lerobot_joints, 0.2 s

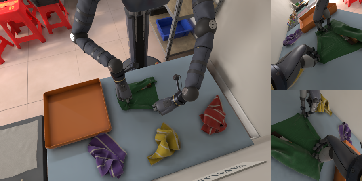R joints 0 33 -23 112 17 -69 28, 441 -227 16, -12 0 -99, 99 8 -12, 7, tips 15 36 125, 24 58 125, 6 59 125, -10 40 66, -21 39 60. L joints 59 -2 -78 33 102 -59 -68, 561 -71 21, -13 0 -99, -1 100 0, 0, tips 20 -53 122, 23 -69 125, 6 -55 124, -10 -43 56, -22 -42 50. Torso joints 765. Base. Camera 829 -262 847, -44 10 -89, 28 96 -3
{"right_j1.pos": 0.3, "right_j2.pos": 33.3, "right_j3.pos": -23.4, "right_j4.pos": 111.6, "right_j5.pos": 16.9, "right_j6.pos": -69.3, "right_j7.pos": 28.4, "right_grip.pos": 8, "right_thumb_x.pos": 14.7, "right_thumb_y.pos": 35.8, "right_thumb_z.pos": 124.6, "right_index_x.pos": 24.0, "right_index_y.pos": 57.9, "right_index_z.pos": 125.4, "right_middle_x.pos": 6.1, "right_middle_y.pos": 58.6, "right_middle_z.pos": 125.1, "right_ring_x.pos": -9.7, "right_ring_y.pos": 39.9, "right_ring_z.pos": 65.9, "right_little_x.pos": -21.2, "right_little_y.pos": 38.9, "right_little_z.pos": 59.6, "left_j1.pos": 59.3, "left_j2.pos": -2.3, "left_j3.pos": -77.9, "left_j4.pos": 32.7, "left_j5.pos": 101.6, "left_j6.pos": -58.7, "left_j7.pos": -68.0, "left_grip.pos": 0, "left_thumb_x.pos": 19.5, "left_thumb_y.pos": -53.2, "left_thumb_z.pos": 121.7, "left_index_x.pos": 23.2, "left_index_y.pos": -68.7, "left_index_z.pos": 124.8, "left_middle_x.pos": 5.8, "left_middle_y.pos": -54.5, "left_middle_z.pos": 124.4, "left_ring_x.pos": -10.4, "left_ring_y.pos": -42.6, "left_ring_z.pos": 55.5, "left_little_x.pos": -21.9, "left_little_y.pos": -41.8, "left_little_z.pos": 50.5, "t1.pos": 764.9, "forward.pos": 0.0, "left.pos": 0.0, "turn_left.pos": 0.0}

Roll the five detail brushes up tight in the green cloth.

{"right_j1.pos": -0.8, "right_j2.pos": 33.2, "right_j3.pos": -23.4, "right_j4.pos": 111.5, "right_j5.pos": 15.3, "right_j6.pos": -67.0, "right_j7.pos": 28.8, "right_grip.pos": 8, "right_thumb_x.pos": 14.8, "right_thumb_y.pos": 35.5, "right_thumb_z.pos": 124.6, "right_index_x.pos": 24.2, "right_index_y.pos": 58.3, "right_index_z.pos": 125.6, "right_middle_x.pos": 6.3, "right_middle_y.pos": 58.4, "right_middle_z.pos": 125.8, "right_ring_x.pos": -9.8, "right_ring_y.pos": 40.1, "right_ring_z.pos": 65.7, "right_little_x.pos": -21.3, "right_little_y.pos": 39.0, "right_little_z.pos": 59.1, "left_j1.pos": 59.4, "left_j2.pos": -2.5, "left_j3.pos": -77.9, "left_j4.pos": 32.2, "left_j5.pos": 101.7, "left_j6.pos": -58.8, "left_j7.pos": -68.3, "left_grip.pos": 0, "left_thumb_x.pos": 16.8, "left_thumb_y.pos": -60.2, "left_thumb_z.pos": 118.4, "left_index_x.pos": 22.8, "left_index_y.pos": -66.1, "left_index_z.pos": 124.0, "left_middle_x.pos": 5.4, "left_middle_y.pos": -49.9, "left_middle_z.pos": 121.8, "left_ring_x.pos": -10.7, "left_ring_y.pos": -42.7, "left_ring_z.pos": 55.5, "left_little_x.pos": -21.0, "left_little_y.pos": -41.0, "left_little_z.pos": 51.1, "t1.pos": 764.9, "forward.pos": 0.0, "left.pos": 0.0, "turn_left.pos": 0.0}
